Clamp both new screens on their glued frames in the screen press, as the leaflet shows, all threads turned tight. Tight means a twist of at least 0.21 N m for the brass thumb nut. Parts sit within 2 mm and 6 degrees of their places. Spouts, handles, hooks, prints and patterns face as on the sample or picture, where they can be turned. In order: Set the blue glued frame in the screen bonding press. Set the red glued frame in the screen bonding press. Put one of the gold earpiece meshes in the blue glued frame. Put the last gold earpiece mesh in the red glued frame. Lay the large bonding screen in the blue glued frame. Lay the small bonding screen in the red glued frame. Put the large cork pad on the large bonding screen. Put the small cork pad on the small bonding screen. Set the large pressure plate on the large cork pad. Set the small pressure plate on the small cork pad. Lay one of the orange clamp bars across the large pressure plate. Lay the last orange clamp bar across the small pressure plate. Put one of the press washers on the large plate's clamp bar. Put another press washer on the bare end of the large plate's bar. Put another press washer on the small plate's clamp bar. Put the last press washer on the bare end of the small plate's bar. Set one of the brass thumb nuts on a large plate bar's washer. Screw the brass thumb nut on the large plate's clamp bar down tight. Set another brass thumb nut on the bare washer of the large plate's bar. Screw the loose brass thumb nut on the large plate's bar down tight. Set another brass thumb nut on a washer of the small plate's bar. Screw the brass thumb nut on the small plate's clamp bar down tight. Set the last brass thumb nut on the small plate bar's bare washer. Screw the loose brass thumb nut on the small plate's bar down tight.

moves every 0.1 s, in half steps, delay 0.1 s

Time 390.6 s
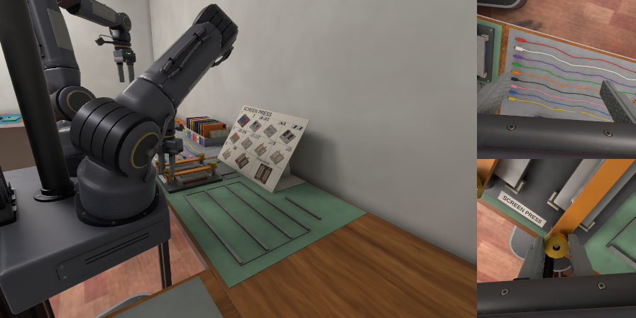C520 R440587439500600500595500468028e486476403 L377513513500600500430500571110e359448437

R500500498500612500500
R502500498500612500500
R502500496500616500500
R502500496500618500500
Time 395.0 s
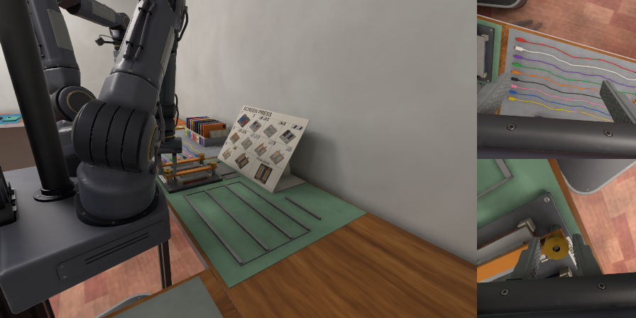C520 R440587439500600500405500468039e457463400 L377513513500600500430500571110e359448437

R500500498500384500500
R500500498500386500500
R500500498500386500500
R500498498500386502500
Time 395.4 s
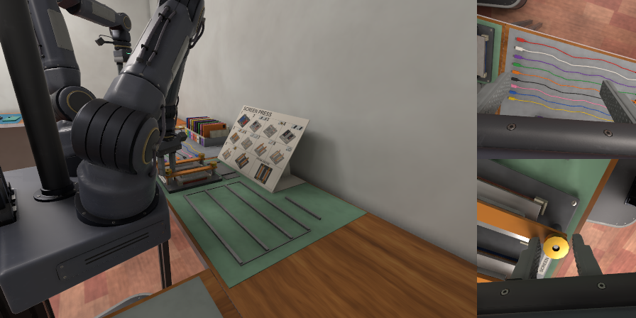C520 R440587439500600500461500408039e467466401 L377513513500600500430500571110e359448437

R502498496500384500500
R502498496500388500500
R500500496500386500500
R500500498500384500500
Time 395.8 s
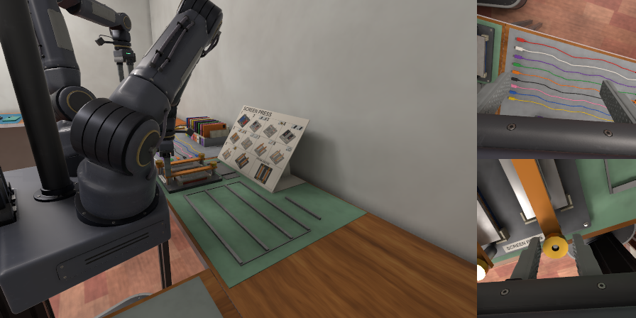C520 R440587439500600500543500410039e477470402 L377513513500600500430500571110e359448437

R500500498500386500500
R500500498500390500500
R500500498500408500500
R500498498500432502485
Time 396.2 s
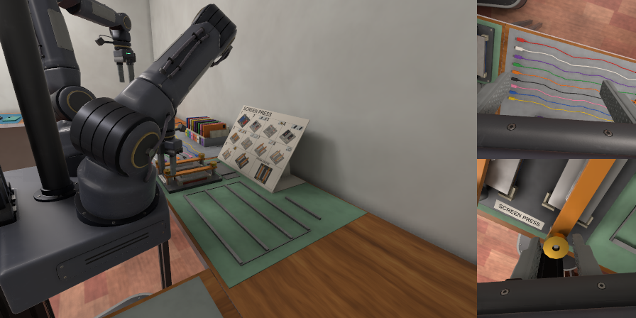C520 R440587439501600500595499470039e485476403 L377513513500600500430500571110e359448437

R500498498500464502500
hold
hold
hold
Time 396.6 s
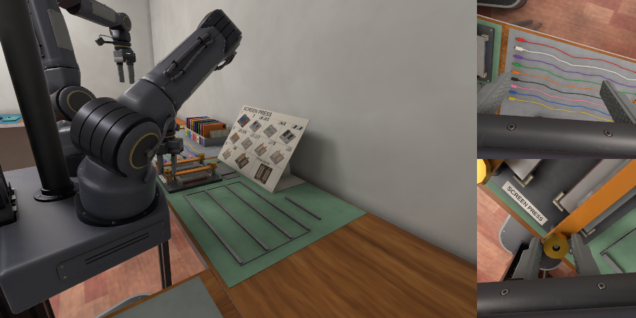C520 R440587439500600500600500492029e488479403 L377513513500600500430500571110e359448437

R500500496500500500493
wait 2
R500500496500524500500
R500500496500552500500
R500500496500580500500
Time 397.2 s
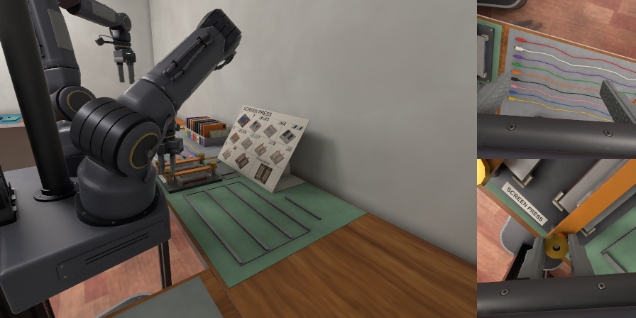C520 R440587439500600500599500486028e488478403 L377513513500600500430500571110e359448437

R500500496500602498500
R500500496500612498500
R500500496500614500500
R500500496500616500500
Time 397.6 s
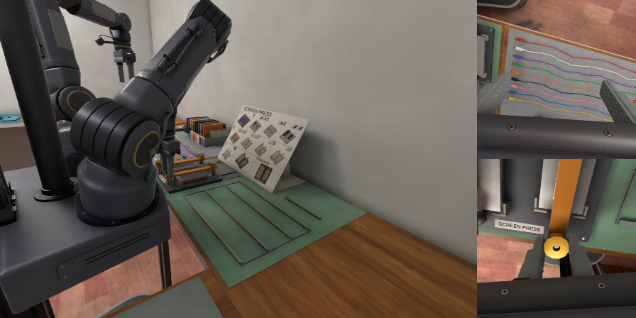C520 R440587439500600500568500426028e481473402 L377513513500600500430500571110e359448437

R500500496500616500500
R500500496500616500500
R500500496500614500500
R500500496498614500500
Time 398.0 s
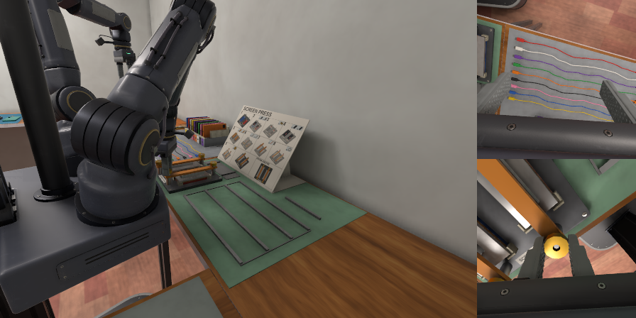C520 R440587439500600500489500401028e472468401 L377513513500600500430500571110e359448437

R500500496498612500500
R500500496500614500500
R500500496500614500500
R500500496498614500500
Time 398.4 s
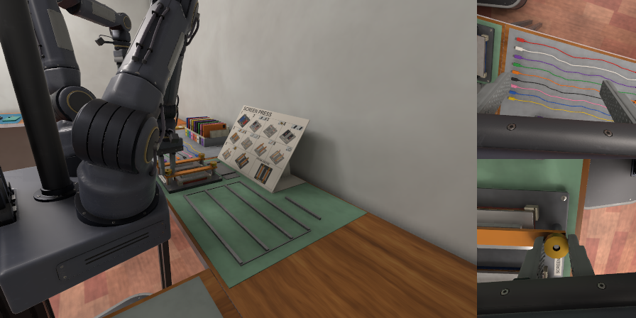C520 R440587439500600501419500442028e462464400 L377513513500600500430500571110e359448437

R500500496498614500500
R500500496500616500500
R500500496500616500500
R500500496500614500500
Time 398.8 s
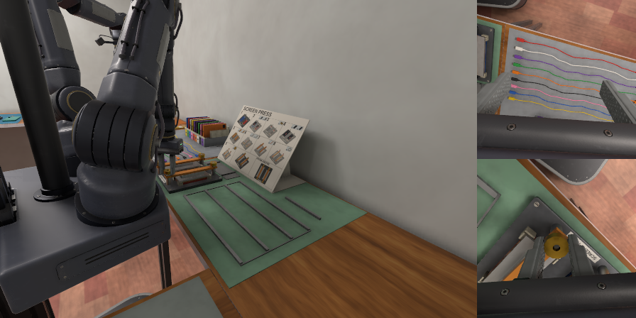C520 R440587439500600500403500523028e452462399 L377513513500600500430500571110e359448437

R500500496500616500500
R500500496500614500500
R500500496500612500500
R500500496500616500500
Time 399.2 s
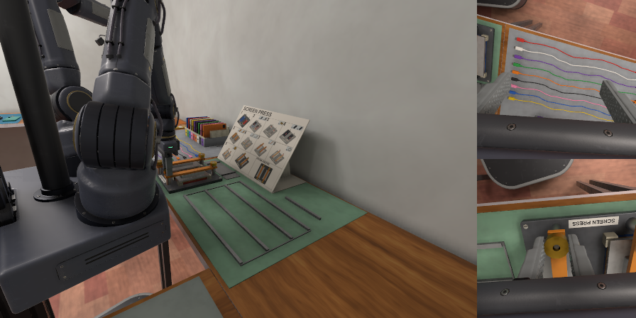C520 R440588439500600500452500588028e441462398 L377513513500600500430500571110e359448437

R500500496500614500500
R500500496500614500500
R500500496500612500500
R500500496500590500500
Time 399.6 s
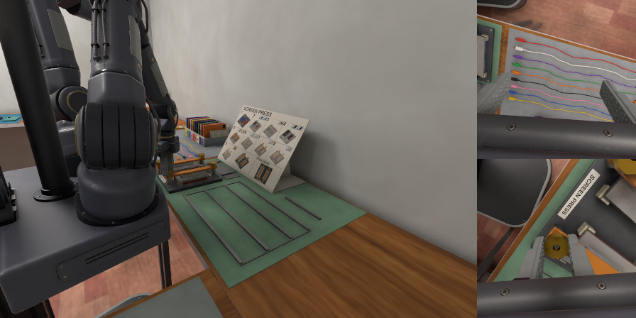C520 R440588439500600500534500594028e430463397 L377513513500600500430500571110e359448437

R500500496500564500511
R500500496500534500500
R500500496500512500500
hold
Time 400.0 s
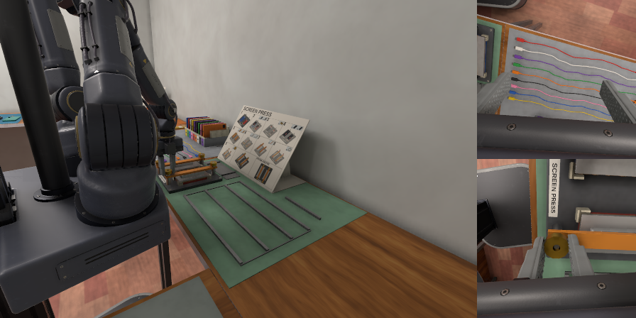C520 R440588439500600500576500565028e423465396 L377513513500600500430500571110e359448437

hold
hold
R500498500500496500500
R500498500500476500500
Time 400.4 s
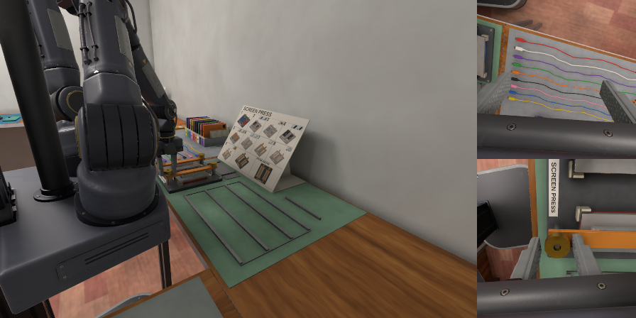C520 R440588439500600500576500565039e423465396 L377513513500600500430500571110e359448437

R500498498500452500500
R500498496500422500500
R502498498502398500500
R500500498500386502500
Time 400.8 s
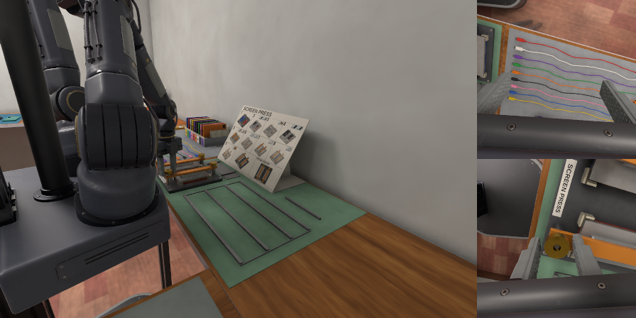C520 R440588439500600499551500586039e427464397 L377513513500600500430500571110e359448437

R500500498500386502500
R500498498500384500500
R500498498500386500500
R500498498500388500500
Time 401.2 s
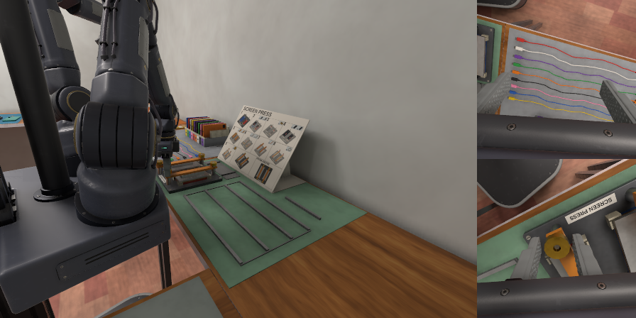C520 R440588439500600500468500595039e439462398 L377513513500600500430500571110e359448437

R500500498500388500500
R500500496500386500500
R500498498500388500500
R500498498500384500500
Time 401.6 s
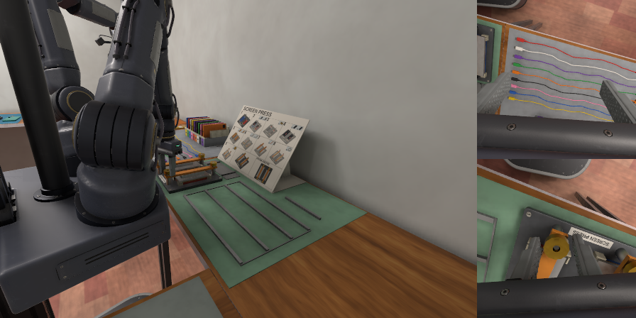C520 R440588439500600500408500540039e449462399 L377513513500600500430500571110e359448437

R500498498500386502500
R502500496500384502500
R502500496500386500500
R500500496500386500500
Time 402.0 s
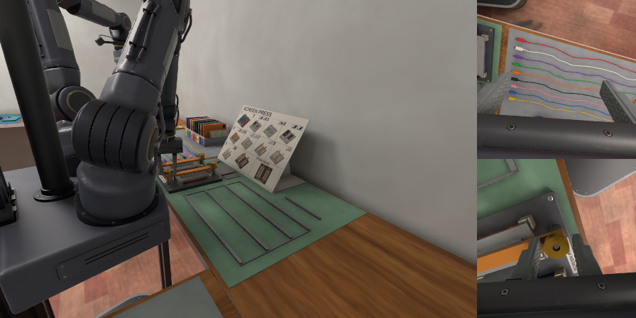C520 R440588439500600500410500457039e460464400 L377513513500600500430500571110e359448437

R498498498500388500500
R500498498500388500500
R500500498502386500500
R500500498502386500500
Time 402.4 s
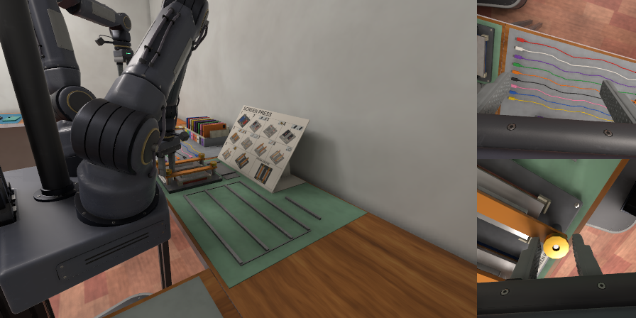C520 R440588439500600499472500404039e470467402 L377513513500600500430500571110e359448437

R500498496500388500500
R500498496500386500500
R500500498500384500500
R500500498500384500500
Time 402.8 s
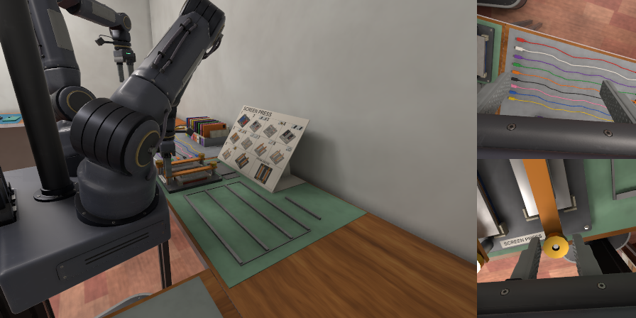C520 R440588439500600500553500415039e480472402 L377513513500600500430500571110e359448437

R500500498500392500500
R500498496500408500500
R500498496500434500485
R500500498500464500500
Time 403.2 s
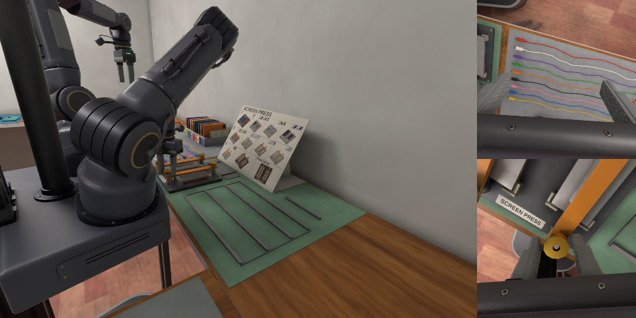C520 R440588439500600500597500476039e487478403 L377513513500600500430500571110e359448437

R500500498
hold
R500498498500500500493
hold
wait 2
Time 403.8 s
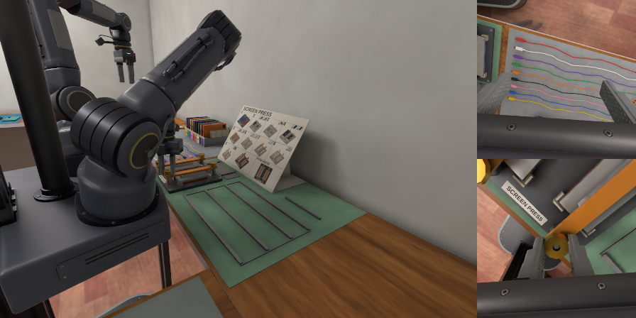C520 R440588439500600500600500493028e488479403 L377513513500600500430500571110e359448437

R500498498500524500500
R500498498500552500500
R500498498500580500500
R500498498500604500500
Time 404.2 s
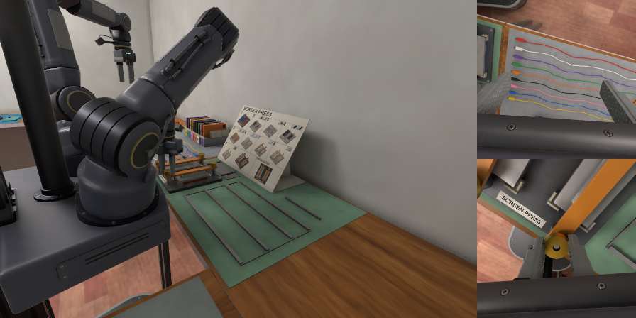C520 R440588439500600500595500469027e487478403 L377513513500600500430500571110e359448437

R500498498500614500500
R500498496502614500500
R500498496502616500500
R502498496500614500500
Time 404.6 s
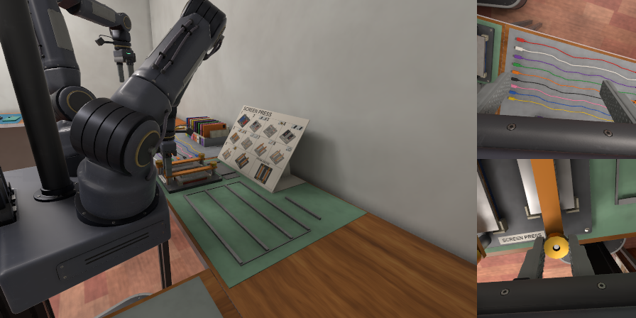C520 R440588439500600500541500409028e479472403 L377513513500600500430500571110e359448437

R502498496500616500500
R502498496500616500500
R502498496500616500500
R502498496500616500500
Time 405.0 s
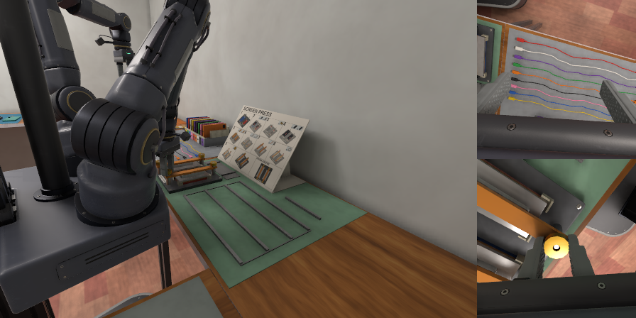C520 R440588439500600500458500409028e470467402 L377513513500600500430500571110e359448437

R502498496500612500500
R502498496500616500500
R500498496500614500500
R500498496498614500500
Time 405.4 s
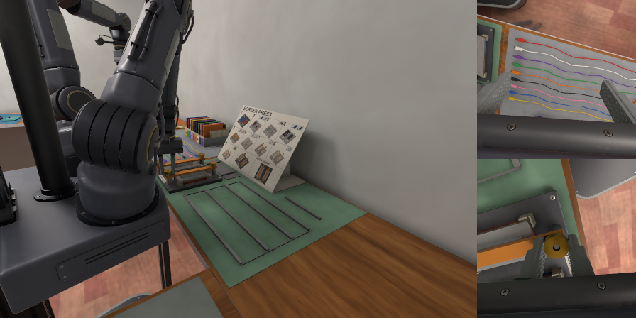C520 R440588439500600500405500470027e460464400 L377513513500600500430500571110e359448437

R500498496498616500500
R500498496500612500500
R500498496500614500500
R500498496500612500500
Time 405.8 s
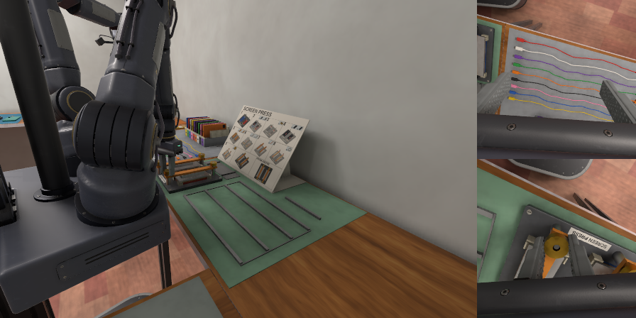C520 R440588439500600500414500552027e450462399 L377513513500600500430500571110e359448437

R500498496500616500500
R500498496500616500500
R500498496500614500500
R500498496500616500500
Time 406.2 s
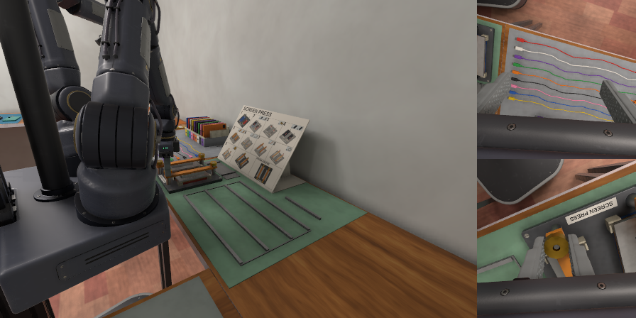C520 R440588439500600500482500598027e439462398 L377513513500600500430500571110e359448437

R500498496498614500500
R500498496498608500500
R500498496500592500500
R500498496500566500511
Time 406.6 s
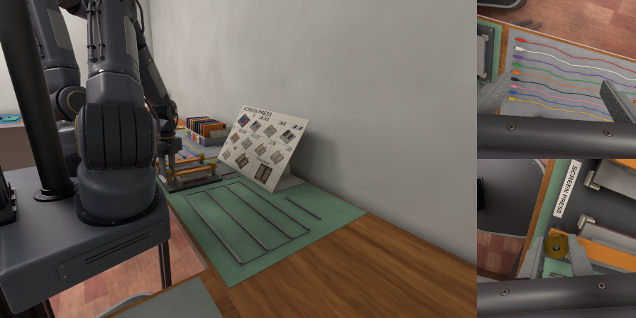C520 R440588439500600500560500580028e428464397 L377513513500600500430500571110e359448437

R500498498500534500500
hold
hold
R500498498500500500500
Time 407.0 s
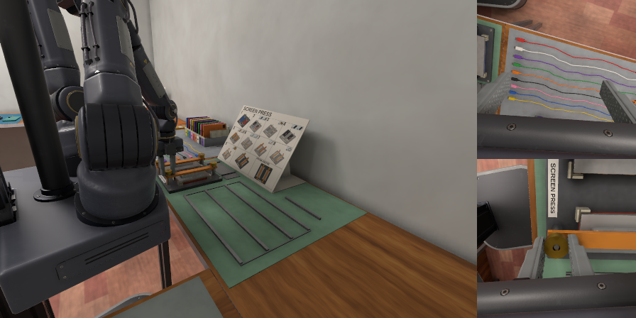C520 R440588439500600500576500565031e424465397 L377513513500600500430500571110e359448437

hold
R500500496500496500500
R500500496500476500500
R500500498500450500500
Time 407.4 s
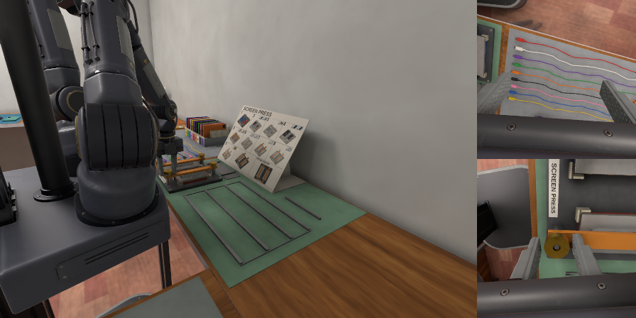C520 R440588439500600500574500567039e424465397 L377513513500600500430500571110e359448437

R502498498500420500500
R500498498500398500500
R500498498500388500500
R500498498500388500500
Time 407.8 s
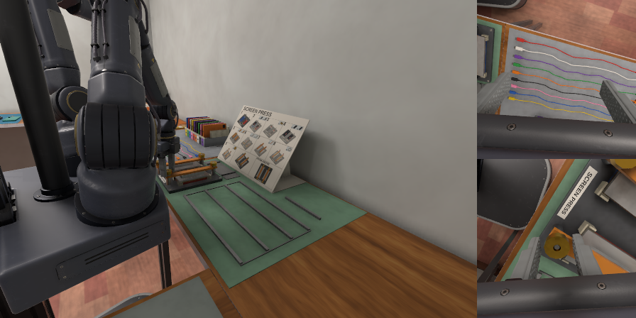C520 R440588439500600500520500598039e431463398 L377513513500600500430500571110e359448437

R500498496500388500500
R500500496500386500500
R500500498500386500500
R500498498500384500500
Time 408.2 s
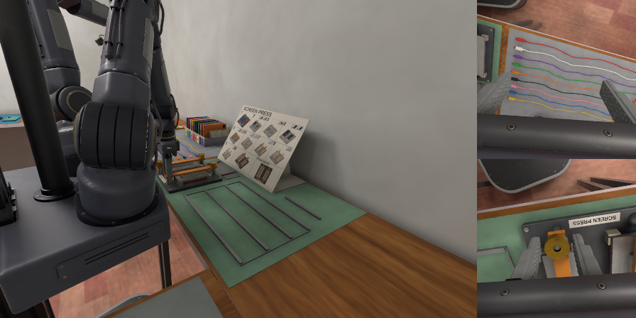C520 R440588439500600500441500581039e442462399 L377513513500600500430500571110e359448437

R500498498500386502500
R500498498500386502500
R500500498500386500500
R500500498500388500500
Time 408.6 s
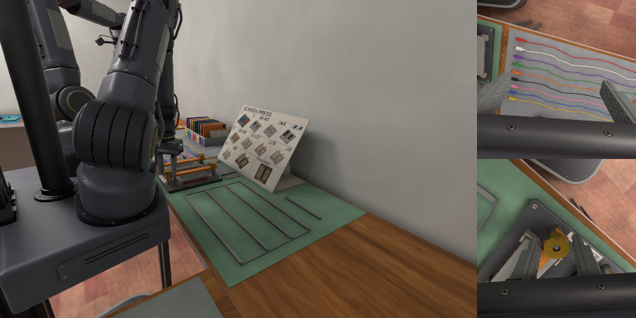C520 R440588439500600500400500508039e453463400 L377513513500600500430500571110e359448437

R500498496500386500500
R502498496502388500500
R500500496500384500500
R500500498500384500500
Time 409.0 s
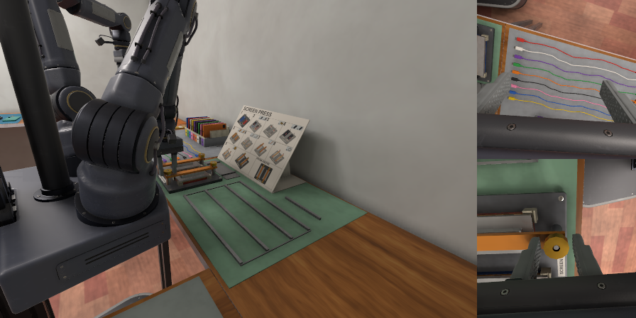C520 R440588439500600500427500431039e463464401 L377513513500600500430500571110e359448437

R500498498500386500500
R500498496500388500500
R500500496500388500500
R500500498500384500500
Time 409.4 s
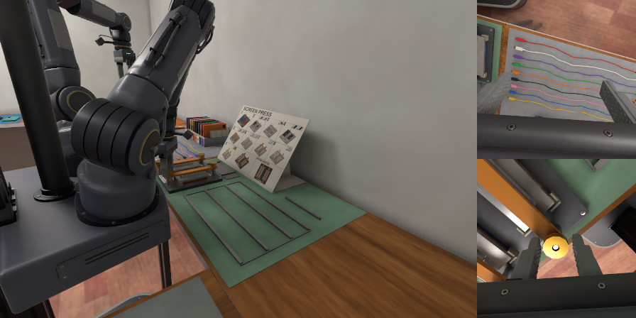C520 R440588439500600500502500400039e473468402 L377513513500600500430500571110e359448437

R500500498500382500500
R500498498500384500500
R500498498500388502500
R500500498500388502500
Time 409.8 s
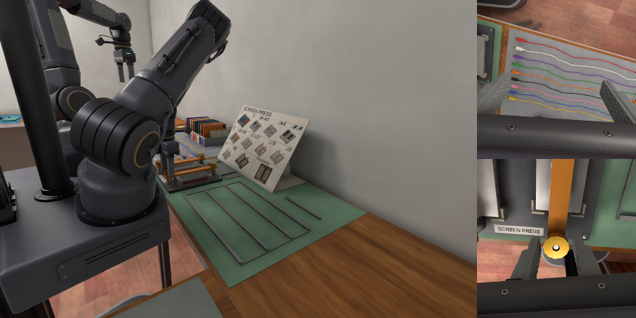C520 R440588439500600500577500436039e482474403 L377513513500600500430500571110e359448437

R502500498500408500500
R500498496500434500485
R498498496500466500500
R500500498502488500500
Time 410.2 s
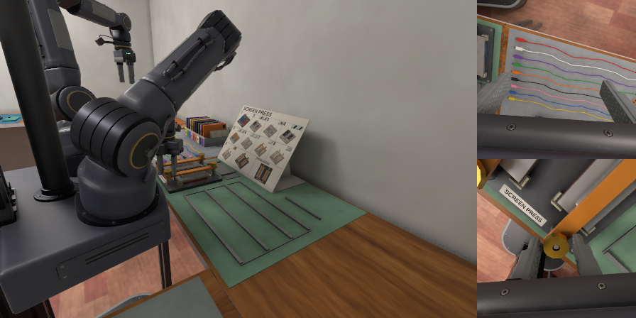C520 R440588439500600500600500490039e488479403 L377513513500600500430500571110e359448437

hold
R500498498500500500500
R500498496500500500493
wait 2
R500498496500524500504
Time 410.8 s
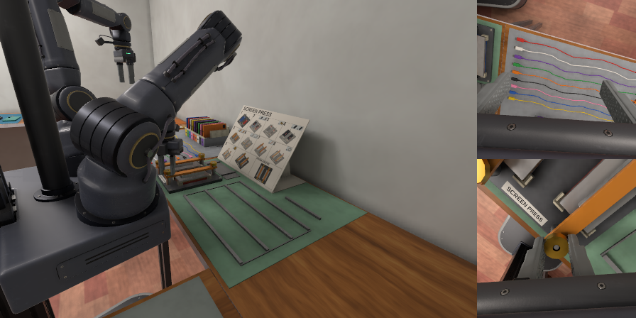C520 R440588439500600500600500493028e488479403 L377513513500600500430500571110e359448437

R500498496500552500500
R500498496500580500500
R500498496500604500500
R500498496500614500500
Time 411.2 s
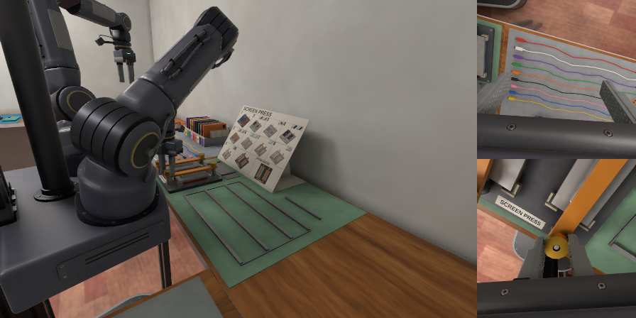C520 R440588439500600500592500460028e486477403 L377513513500600500430500571110e359448437

R500498496500616500500
R500498496500616500500
R500498496500616500500
R500498496500616500500
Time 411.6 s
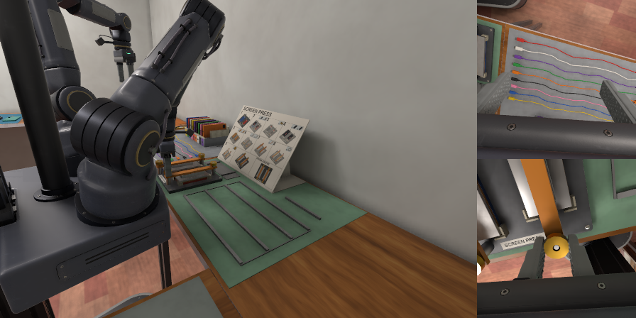C520 R440588439500600500531500405028e477471402 L377513513500600500430500571110e359448437

R500498496500614500500
R500498496500614500500
R500498496500616500500
R500498496500616500500
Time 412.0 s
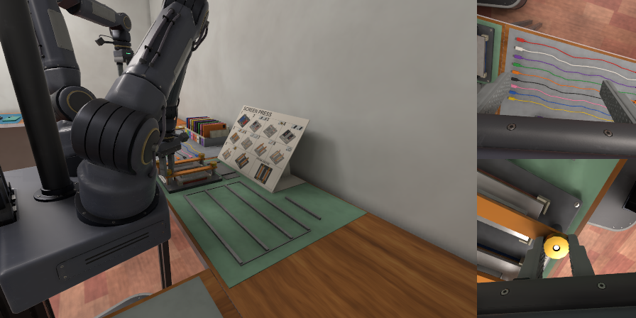C520 R440588439500600500450500413028e468466401 L377513513500600500430500571110e359448437

R500498496500614500500
R500498496500616500500
R500498496500614500500
R500498496498614500500
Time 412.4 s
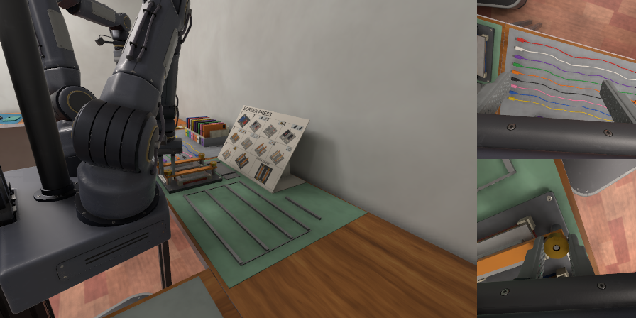C520 R440588439500600500402500481028e458463400 L377513513500600500430500571110e359448437

R500498496498616500500
R500498496500614500500
R500498496500616500500
R500498496500614500500
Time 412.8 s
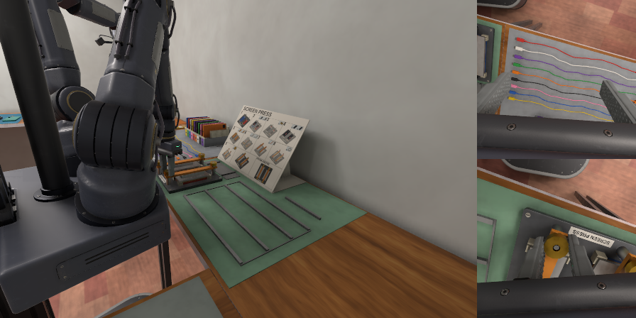C520 R440588439500600500420500561028e447462399 L377513513500600500430500571110e359448437

R500498496500612500500
R500498496500614500500
R500498496500616500500
R500498496500616500500
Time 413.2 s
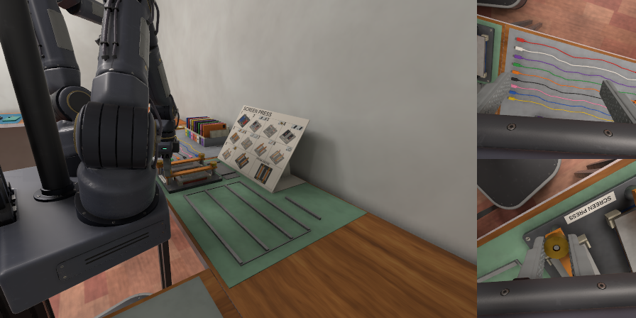C520 R440588439500600500492500600028e437462398 L377513513500600500430500571110e359448437

R500498496500608500500
R500498496500592500500
R500498496500568500511
R500498496498536500500
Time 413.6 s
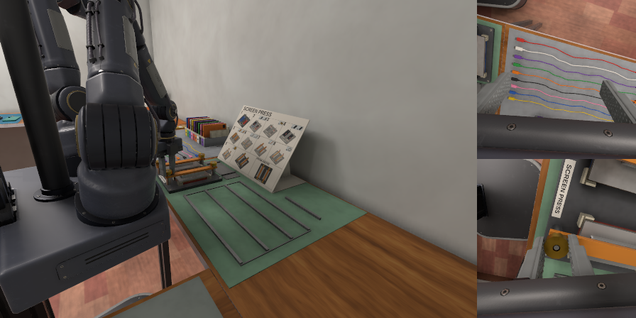C520 R440588439500600500565500576028e427464397 L377513513500600500430500571110e359448437

hold
hold
R500500498502496500500
R500500498502476500500
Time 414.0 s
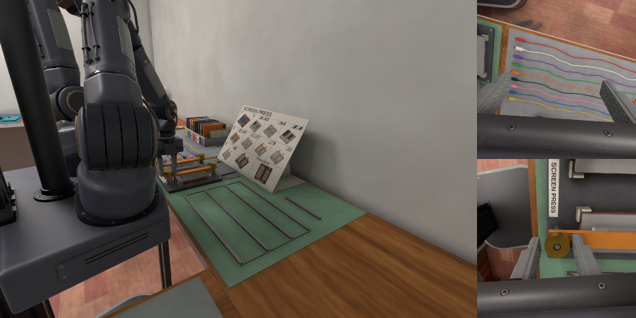C520 R440588439500600500576501565039e424465397 L377513513500600500430500571110e359448437

R500500498500450500500
R502498498500420498500
R500498498500396500500
R500498498500386500500
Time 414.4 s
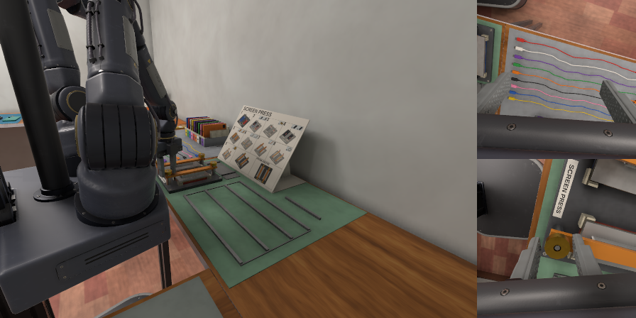C520 R440588439500600500550500587039e429464397 L377513513500600500430500571110e359448437

R502498498500384500500
R500498498500384500500
R500500498500384500500
R500498498500386500500
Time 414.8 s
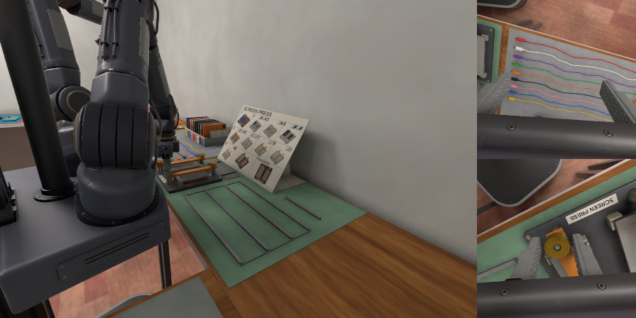C520 R440588439500600500467500594039e440462399 L377513513500600500430500571110e359448437

R500498496500386500500
R500500496500386500500
R500500498500382500500
R500498498500384500500
